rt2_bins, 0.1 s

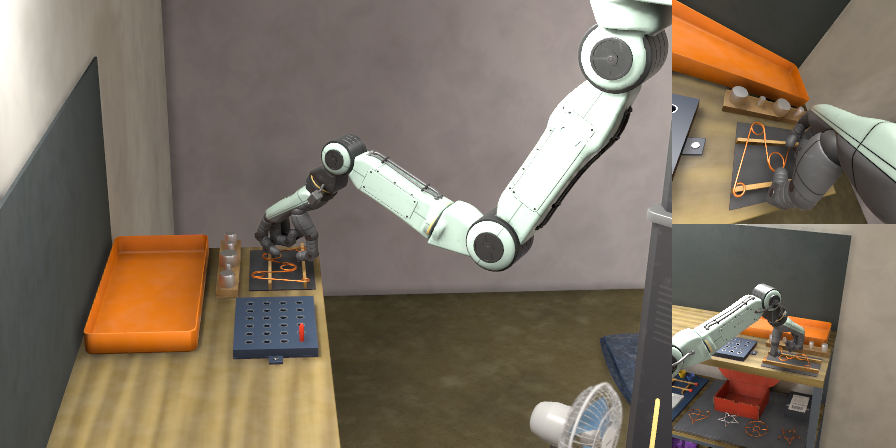R 683 181 36, -4 -1 -100, 95 29 -4, 23, tips 22 27 129, 22 85 130, 8 52 90, -13 48 80. Base. Camera -828 1515 915, 67 -65 -37, -70 -72 0

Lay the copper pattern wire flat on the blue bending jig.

0 128 128 123 128 128 128 205 128 128 128 128 128 128 128 128 128 128 128 128 128 128 128
